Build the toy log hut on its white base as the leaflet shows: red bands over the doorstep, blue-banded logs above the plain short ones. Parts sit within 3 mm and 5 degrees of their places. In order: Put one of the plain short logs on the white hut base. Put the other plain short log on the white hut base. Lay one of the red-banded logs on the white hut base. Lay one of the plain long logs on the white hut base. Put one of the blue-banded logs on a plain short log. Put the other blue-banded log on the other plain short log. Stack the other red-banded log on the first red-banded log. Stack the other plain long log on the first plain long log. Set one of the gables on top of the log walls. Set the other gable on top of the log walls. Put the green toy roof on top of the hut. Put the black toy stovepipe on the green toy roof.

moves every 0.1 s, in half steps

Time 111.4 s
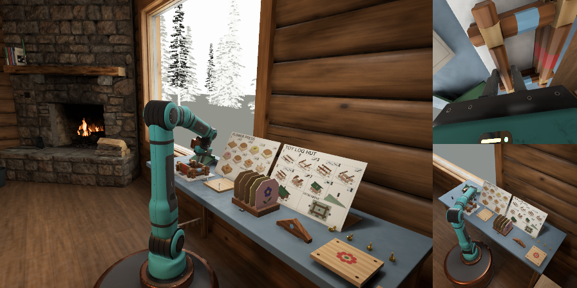C512 R470617641472594520420489442036

hold
R499496498500500500500
R499494496
R504474493
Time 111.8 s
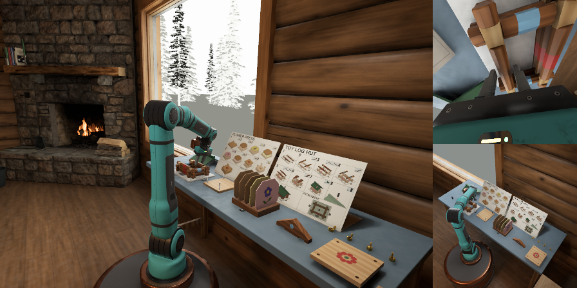C512 R470617641472594520420489441036

R510450485500502500514
R529434469502506499500
R548430454504514499500
R577432438505528497500
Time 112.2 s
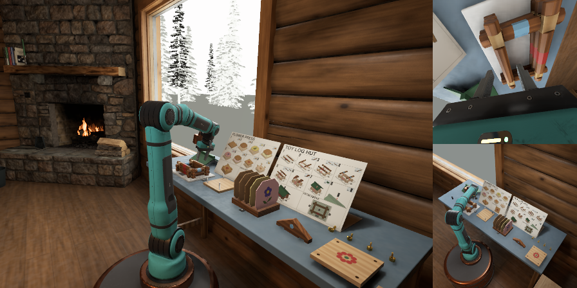C512 R476607636473594523417490445050

R601428430509542495500
R621430424510556491500
R631430424511566489500
R631434424511574487500
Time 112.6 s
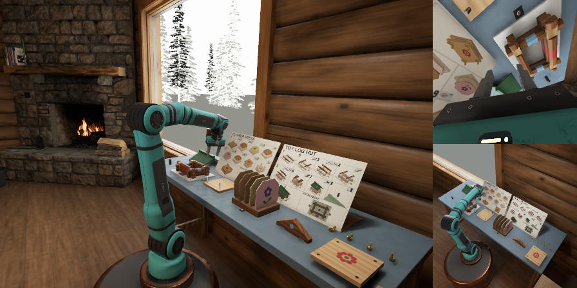C512 R496595623487593535403496474050

R629436424510576485500
R625440425510578483500
R619440425507578481500
R613442426505580480500
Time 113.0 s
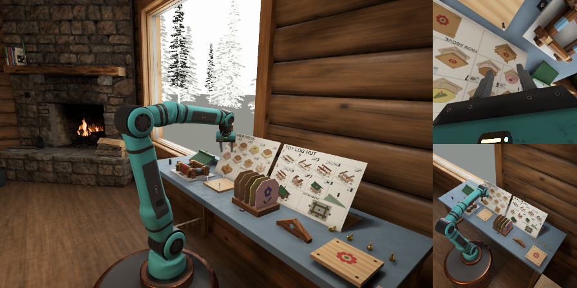C512 R517585610512591540402504520050

R608442426503580479500
R606444424501580479500
R604444423499580480500
R601446421496580478500
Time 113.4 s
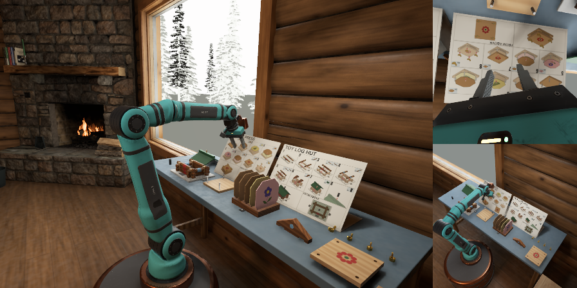C512 R535576597538588529423513562050

R599448420492580479500
R597448420490580480500
R596450418489580482500
R596450418487580483500
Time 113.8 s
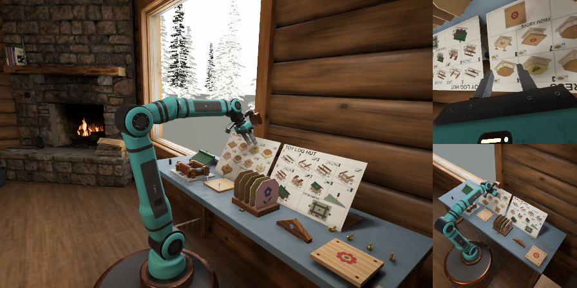C512 R552567583554584502461523589050

R597452414485580483500
R599454414484580486500
R601456413482580488500
R605458412481580491500
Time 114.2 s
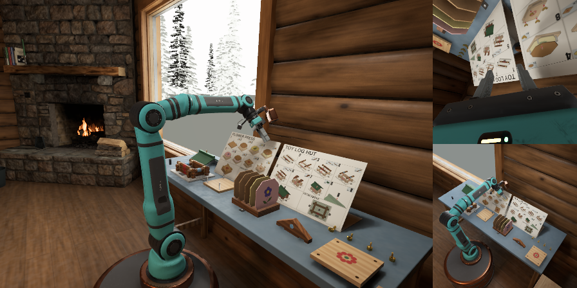C512 R568560569553579470506532595050

R607460411480580493500
R613462412478578495500
R621466412479578497500
R629474416479574499500
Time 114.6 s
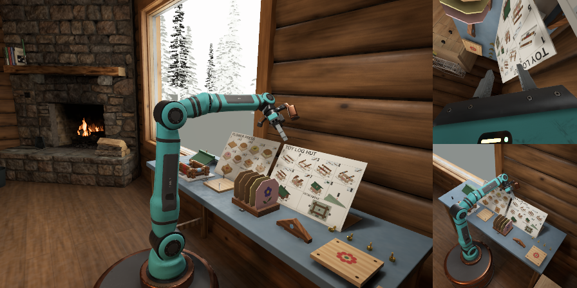C512 R588554554534573441547541578050

R632484421482568501500
R626498437484556502500
R614512455486544502500
R589524478490528503500
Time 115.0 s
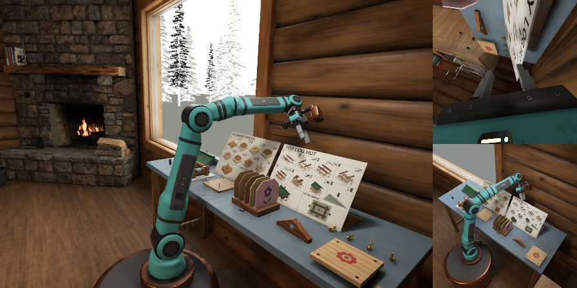C512 R609554543511569428569547555050

R565528495494516502500
R536520503
hold
R502502501
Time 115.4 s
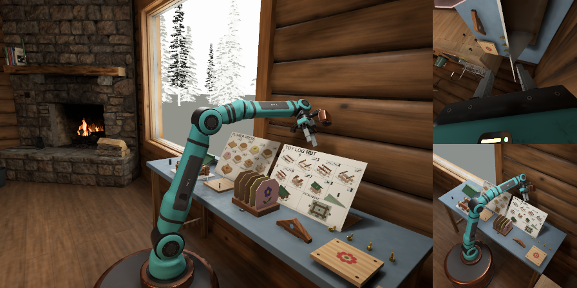C512 R616557543507567426571549551050

hold
hold
hold
hold
R495496503
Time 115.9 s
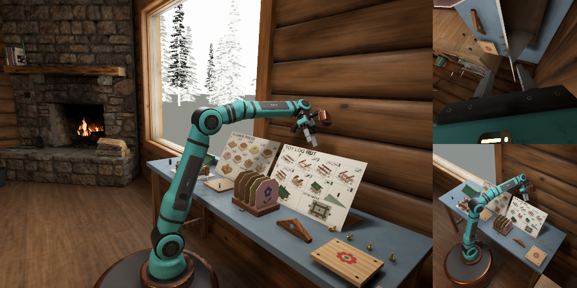C512 R616558543507567426571549551050

hold
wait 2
R496498499
hold
hold
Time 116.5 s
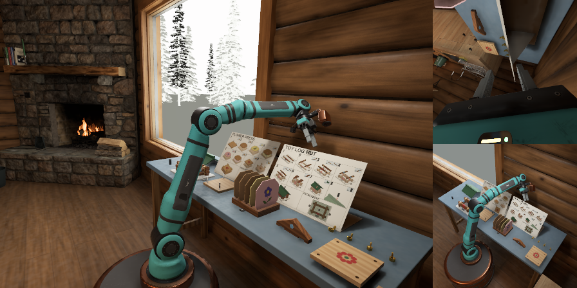C512 R615558543507567426571549551050

R498506499
R497516497
R498528492
R499536488
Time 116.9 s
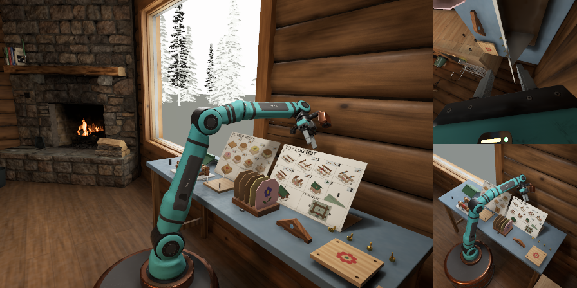C512 R615560543507567426571549551050

R498540486
R499540488
R497532490
R498524492
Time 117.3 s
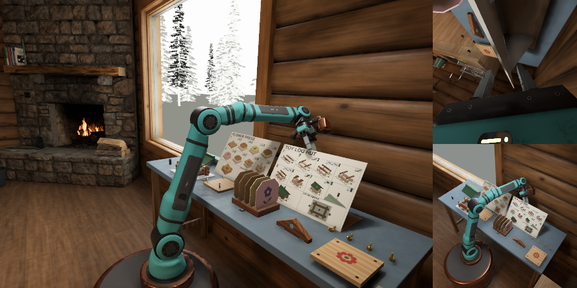C512 R616567541507567426571549551050

R497514495
hold
hold
R498498501
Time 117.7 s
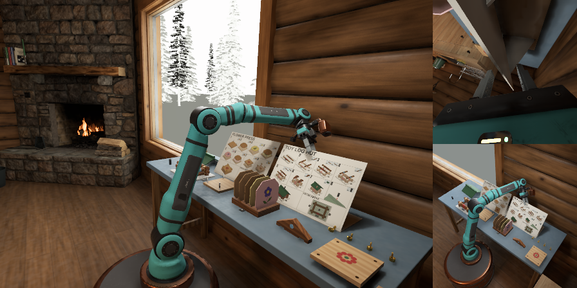C512 R616569540507567426571549551050

R498498501499500498460
R498498501499500498460
R498496501499498498460
R496496501500498500480
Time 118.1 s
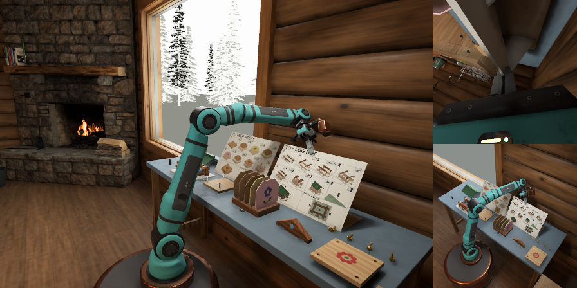C512 R616569540508567426571548551003

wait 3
R498498499
hold
hold
R507496494
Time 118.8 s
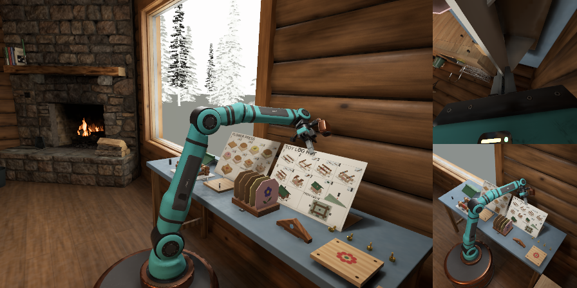C512 R616569540508567426570549551003

R515496488
R524496481
R529496478
R530496473
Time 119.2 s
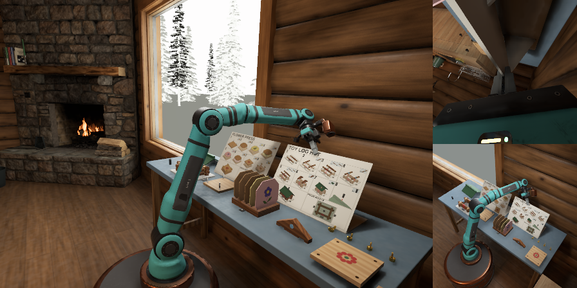C512 R620569537507567426570549551003

R531496469
R529496461
R530496457
R529496455
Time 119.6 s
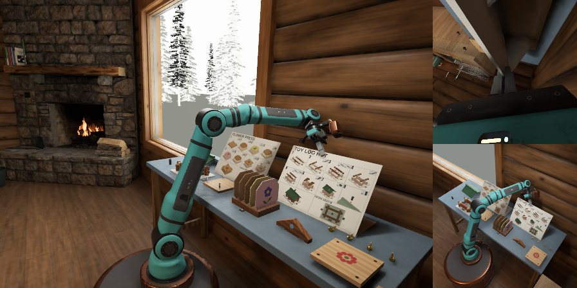C512 R626569530508567426570549552003

R531496454
R531496452
R533498452
R533496452
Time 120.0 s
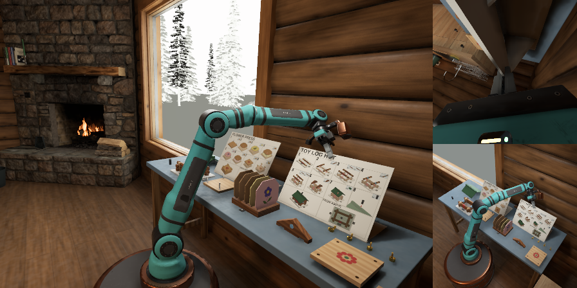C512 R632569522508567426570549552003

R533496454
R531496454
R529498455
R528496457
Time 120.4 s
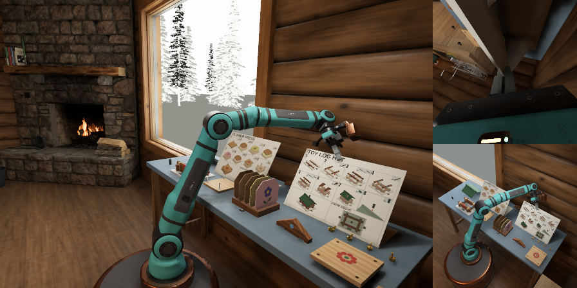C512 R638569514508567426570549551003

R527496460
R525496462
R522498467
R519496470
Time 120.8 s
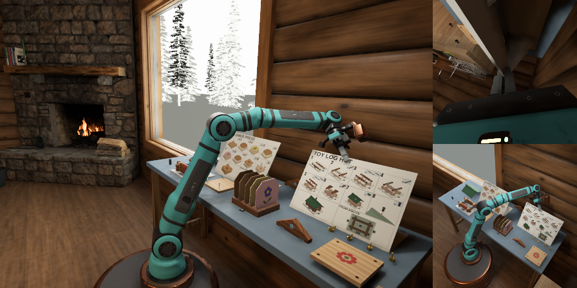C512 R642569508508567426570549551003

R514496476
R509496485
R502496493
hold
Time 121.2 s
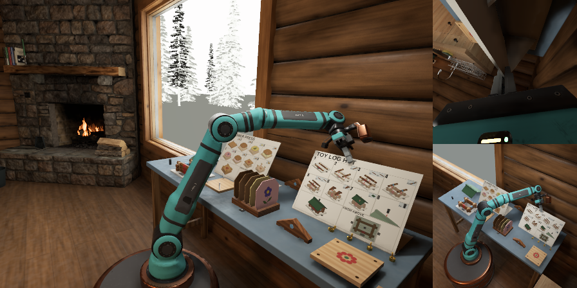C512 R644569505508567426570549552003

hold
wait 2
R498498501500500500540
R498498501500500500540
R498498501500500500539
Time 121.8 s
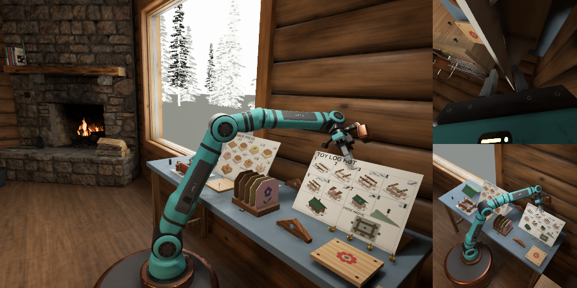C512 R644569505508567426570549551043

hold
hold
hold
R497486503
R496466507
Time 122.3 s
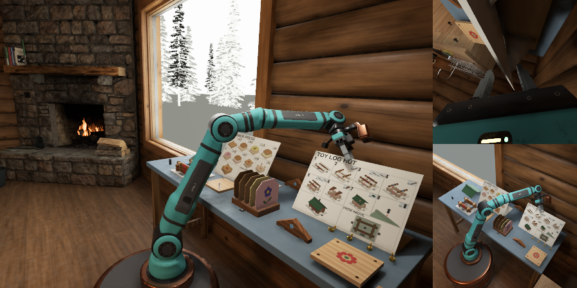C512 R644568505508567426570549552050

R495450514500500500494
R494446516
R487446520502500499500
R475442523504502499500
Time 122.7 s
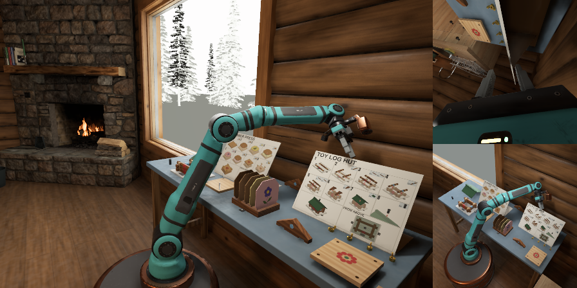C512 R643560508508567427570549552044

R458446538508502498500
R446460560512504499500
R440484578516504500500
R439502591521506501500
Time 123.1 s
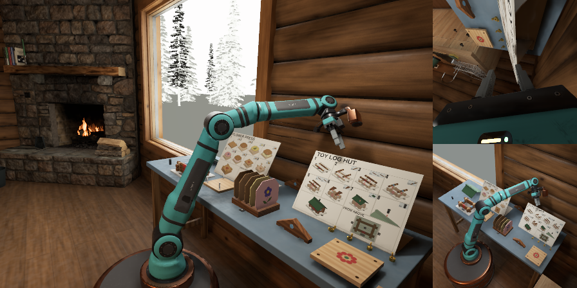C512 R635554518507572431572544554044

R443520596523508502500
R443528598527508501500
R446534599529508501500
R446538599531508500500
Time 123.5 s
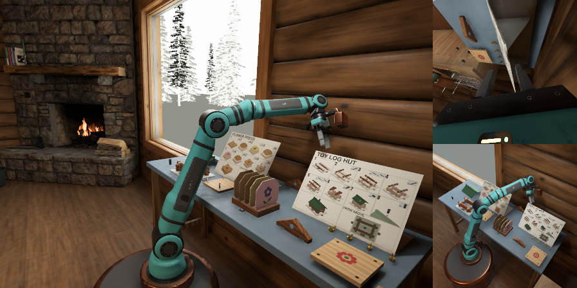C512 R626559535504582443574536557044

R450542598532510502500
R457544594532510502500
R461546595533510499500
R462550599535510499500
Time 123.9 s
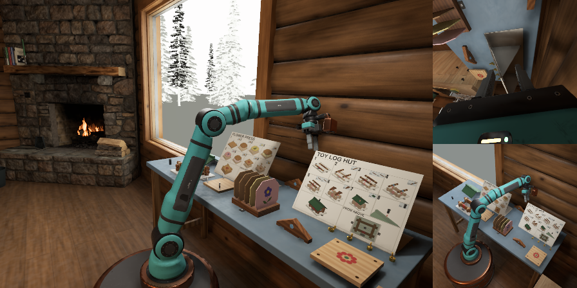C512 R619567551501591458577526558044

R459556604537510498500
R460562608537510500500
R466572604537510500500
R472584596535510501500
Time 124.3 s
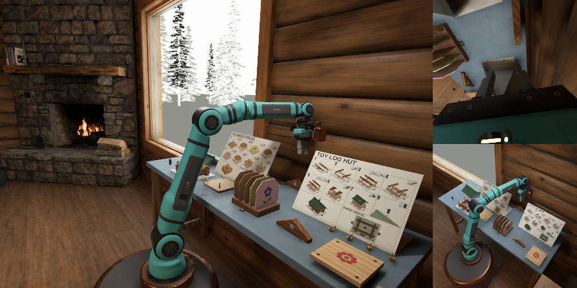C512 R613578569499598478581513558044

R482596581533510499500
R495604559531508498500
R509606535526508497500
R520602511522506498500
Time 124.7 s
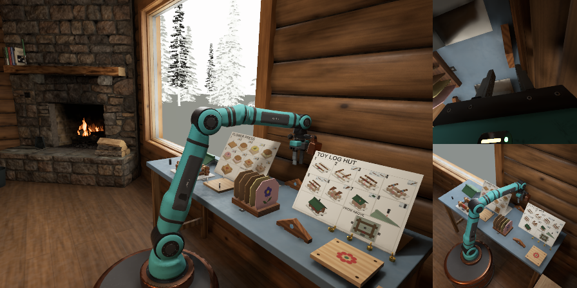C512 R613596579500600495583503555044

R526590495516504500500
R523570486510502499500
R515544488
R506520492
